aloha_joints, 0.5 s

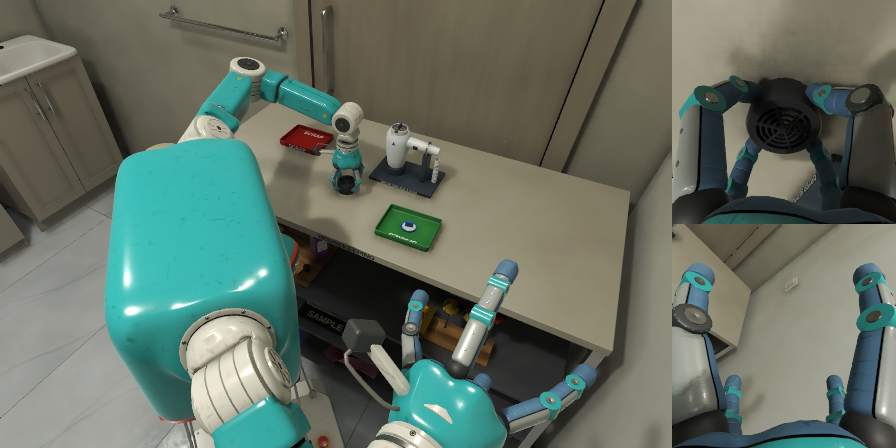R joints 23 64 70 132 -71 90 -79, 265 -390 469, 83 55 -7, 56 -82 13, 126, tips 0 -73 123, 72 0 123, 0 72 123, -72 0 123. L joints 54 83 -63 112 -94 77 150, 402 400 21, 0 0 -100, -32 95 0, 51, tips 0 32 122, 32 0 122, 0 -32 122, -32 0 122. Torso joints 438. Base. Camera 75 -544 796, 21 70 -69, 95 -30 -1
[0.940, 1.441, -1.101, 1.948, -1.635, 1.337, 2.619, 0.40, 0.000, 0.032, 0.122, 0.032, 0.000, 0.122, 0.000, -0.032, 0.122, -0.032, 0.000, 0.122, 0.409, 1.122, 1.222, 2.303, -1.232, 1.574, -1.374, 1.00, 0.000, -0.073, 0.123, 0.072, 0.000, 0.123, 0.000, 0.072, 0.123, -0.072, 0.000, 0.123, 0.438, 0.000, 0.000, 0.000]

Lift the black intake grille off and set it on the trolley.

[0.971, 1.464, -1.079, 1.963, -1.601, 1.374, 2.611, 0.49, 0.000, 0.038, 0.122, 0.039, 0.000, 0.123, 0.000, -0.039, 0.123, -0.039, 0.000, 0.123, 0.409, 1.121, 1.224, 2.303, -1.231, 1.575, -1.374, 1.00, 0.000, -0.073, 0.123, 0.072, 0.000, 0.123, 0.000, 0.072, 0.123, -0.072, 0.000, 0.123, 0.438, 0.000, 0.000, 0.000]
